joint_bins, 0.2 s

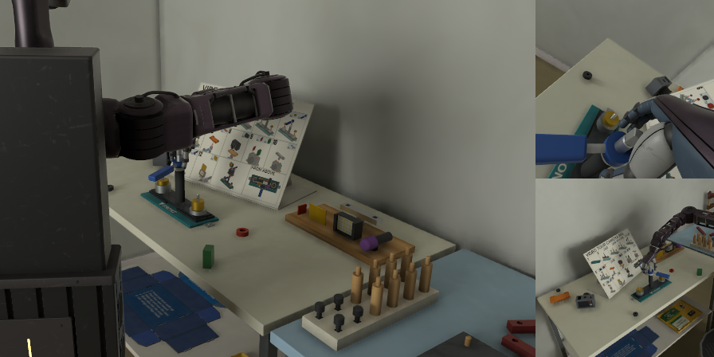R joints 99 60 -112 97 -91 39 -161, 544 -226 133, -6 11 -99, 93 37 -1, 51, tips 13 8 104, 20 71 105, 5 71 105, -8 34 52, -18 33 47. Torso joints 583. Base. Camera -971 -241 636, 93 -14 -34, -13 -99 3

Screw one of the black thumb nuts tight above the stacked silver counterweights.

132 128 127 129 131 130 127 160 128 128 128 128 128 128 128 128 128 128 128 129 128 128 128 128 128 128 128
